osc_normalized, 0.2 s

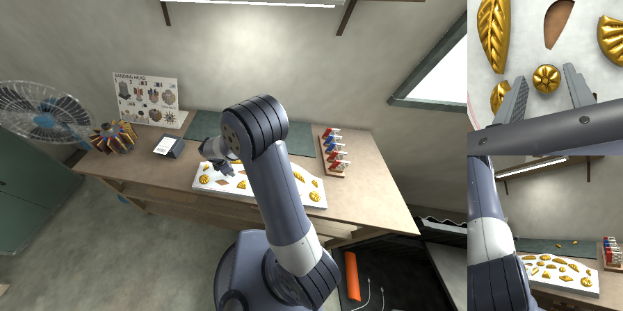R 421 264 51, 22 -30 -93, -81 -59 0, 45. Base. Camera 15 169 707, 60 12 -79, 19 -98 0

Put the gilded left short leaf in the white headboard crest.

[0.018, -0.005, 0.094, 0.000, 0.000, 0.000, 0.19, 0.000, 0.000, 0.000]
